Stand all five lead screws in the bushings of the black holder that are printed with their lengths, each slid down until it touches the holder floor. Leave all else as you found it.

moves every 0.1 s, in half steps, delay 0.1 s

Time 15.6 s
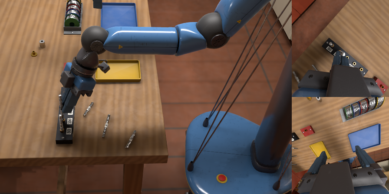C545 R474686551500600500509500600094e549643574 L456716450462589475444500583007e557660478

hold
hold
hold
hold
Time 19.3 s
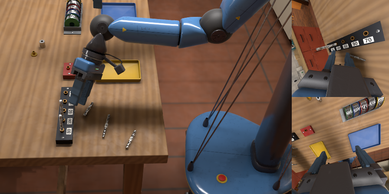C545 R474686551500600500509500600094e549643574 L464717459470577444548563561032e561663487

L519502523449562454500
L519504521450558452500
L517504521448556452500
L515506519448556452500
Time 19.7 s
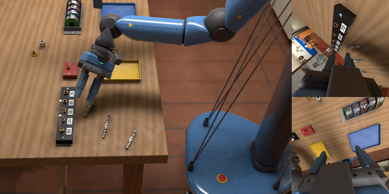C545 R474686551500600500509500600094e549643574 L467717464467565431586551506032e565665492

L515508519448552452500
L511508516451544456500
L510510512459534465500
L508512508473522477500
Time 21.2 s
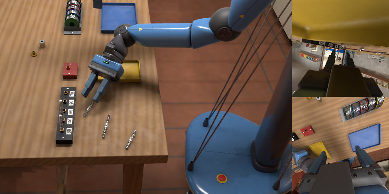C545 R474686551500600500509500600094e549643574 L471721468457545422588500452032e569667496

L500506496
L498516490
L498522490502500498500
L498524494
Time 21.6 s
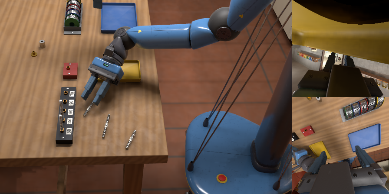C545 R474686551500600500509500600094e549643574 L471724467457545422588500452032e569667496

L500520496
L500510498
L500502500
L500500500
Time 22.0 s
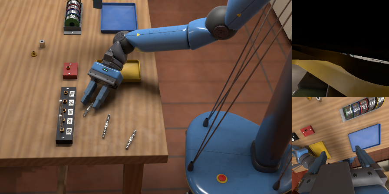C545 R474686551500600500509500600094e549643574 L471727466457546422588500452032e566666496

hold
hold
L500500500500500500468
hold
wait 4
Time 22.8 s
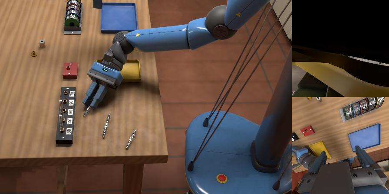C545 R474686551500600500509500600094e549643574 L471727466457546422588500452010e566666496

hold
hold
L500494500504498504500
L498486500510492510500
L494480500521480521500
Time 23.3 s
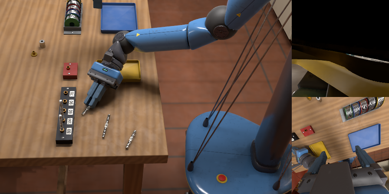C545 R474686551500600500509500600094e549643574 L470727466457546423588501452007e567666496

L488476500535464533500
L484474499547454544500
L482476499550450548500
L480476497550446548500
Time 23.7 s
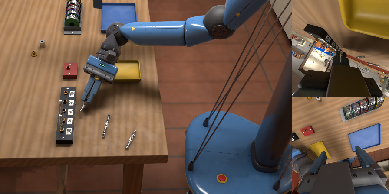C545 R474686551500600500509500600094e549643574 L468722466463556426592532479007e564665495

L478476495548444548500
L480478495548444548500
L480478493549442546500
L480480491549442544500
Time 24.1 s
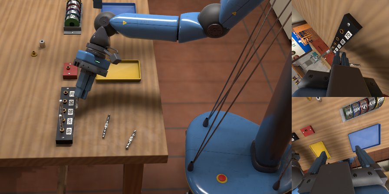C545 R474686551500600500509500600094e549643574 L464717465469570435572562533007e560662493

L480482491549440544500
L482484489551440542500
L484486489551440542500
L484488487551438540500
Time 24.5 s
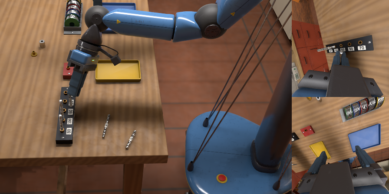C545 R474686551500600500509500600094e549643574 L459713463470582451525556579007e557661489

L488492488551436536500
L490494488549440534500
L492498490543448529500
L494502492533460521500
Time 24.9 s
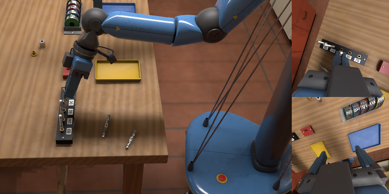C545 R474686551500600500509500600094e549643574 L456711461465588468470522593007e557661484

L496504496524474513500
L498508498512488506500
L498512498504496502500
L500510500
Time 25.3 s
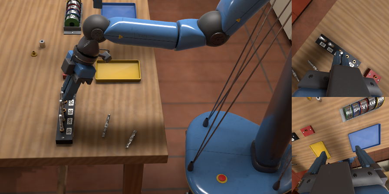C545 R474686551500600500509500600094e549643574 L455712459461589477450501587007e558661481

hold
hold
hold
L500502500500500502500
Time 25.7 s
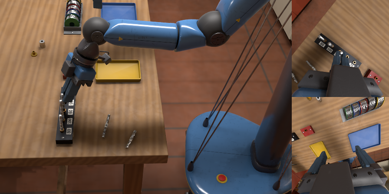C545 R474686551500600500509500600094e549643574 L455714459461589477449500586007e558661481

L500506500502500502500
L502508500502500502500
L502506500
L500506500
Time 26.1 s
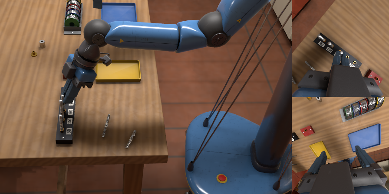C545 R474686551500600500509500600094e549643574 L455716459460589478449499586007e558662481

L500508502
hold
L500502500
hold
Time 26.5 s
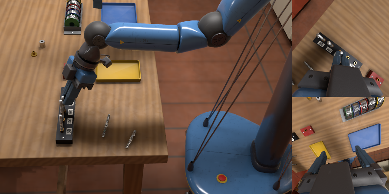C545 R474686551500600500509500600094e549643574 L455717459460589478449499586007e558662481

hold
L500506500
L500512500
L500516500
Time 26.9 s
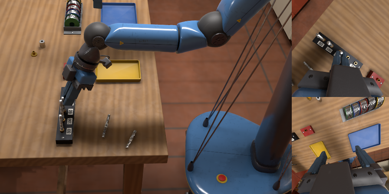C545 R474686551500600500509500600094e549643574 L455718459460589478449499586007e558662481

L500514500
L500510500
L502506500
hold
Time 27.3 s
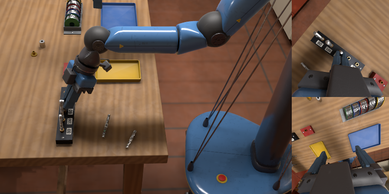C545 R474686551500600500509500600094e549643574 L455721459460589478449499586007e558661481

hold
L500506500
L500508500
hold
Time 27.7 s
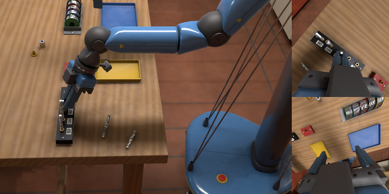C545 R474686551500600500509500600094e549643574 L455721459460589478449499586007e558661481

hold
hold
L502508500502500498525
hold
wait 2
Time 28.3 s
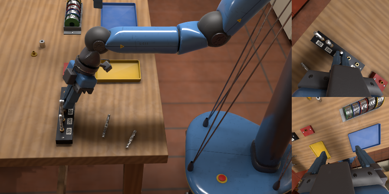C545 R474686551500600500509500600094e549643574 L455721459460589478449498586014e558662481

hold
hold
hold
L500498500
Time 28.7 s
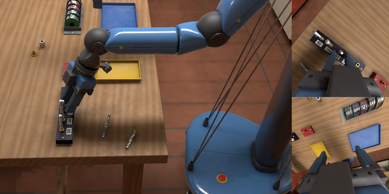C545 R474686551500600500509500600094e549643574 L455722459460589478449498586032e558661481

hold
hold
hold
L506494502494508496500
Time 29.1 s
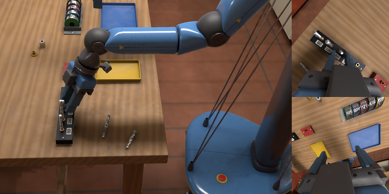C545 R474686551500600500509500600094e549643574 L455722459460589478449498586032e558661481

L512488502484516489500
L518486499473532481500
L522486495461546473500
L526488493455552465500
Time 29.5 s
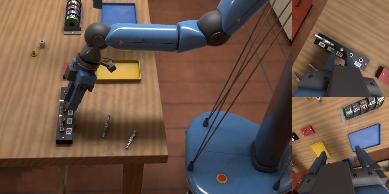C545 R474686551500600500509500600094e549643574 L457720459464589473462512592032e558662482

L530490491453556458500
L532492489455556457500
L536494487455556455500
L539494485456554453500
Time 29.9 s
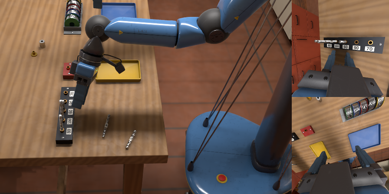C545 R474686551500600500509500600094e549643574 L465718457477585453517551585032e558662485

L539496485458552451500
L539500483458552449500
L539502483460552447500
L539504483460548445500
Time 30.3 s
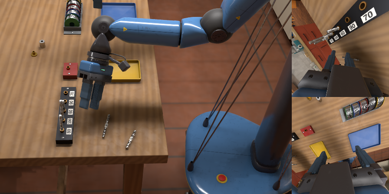C545 R474686551500600500509500600094e549643574 L473717454484574435566557549032e561664488

L537504485458546445500
L533504485460544443500
L530506487462540443500
L524508489466532449500
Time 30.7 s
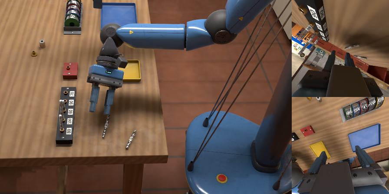C545 R474686551500600500509500600094e549643574 L481718450488558419596529506032e565666490

L520510491473524459500
L514510494483516473500
L510510496490508486500
L504506498
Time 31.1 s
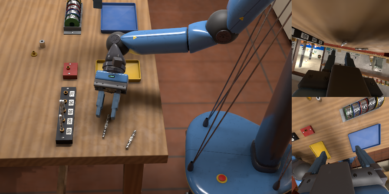C545 R474686551500600500509500600094e549643574 L485721449488546412599501487032e566666491

hold
L500500500500500500500
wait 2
L500508494
L500516490500502502500
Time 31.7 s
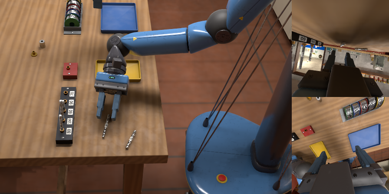C545 R474686551500600500509500600094e549643574 L485721448489545412599500487032e566666491

L500522490
L500524492
L498518496
L500512498
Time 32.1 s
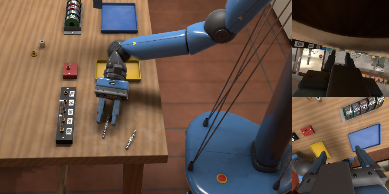C545 R474686551500600500509500600094e549643574 L485726446487545412599500486032e564665491

L500506500
hold
hold
L502500500500500500468
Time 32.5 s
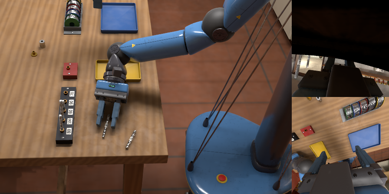C545 R474686551500600500509500600094e549643574 L485727446487545412599500486032e563665491

hold
hold
hold
hold
hold
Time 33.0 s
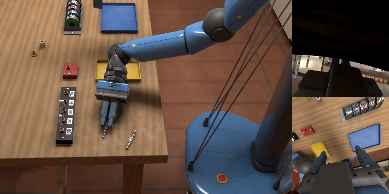C545 R474686551500600500509500600094e549643574 L485727446487545412599500486007e563665491

hold
hold
L498494502502498504500
L496486504506494510500
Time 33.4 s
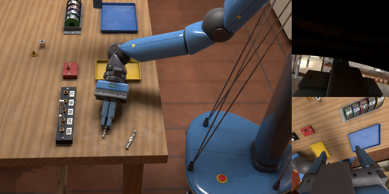C545 R474686551500600500509500600094e549643574 L485727446487545412599501486006e563665491

L490480508513484526500
L482476511525472545500
L475474517530462555500
L471474521534458559500
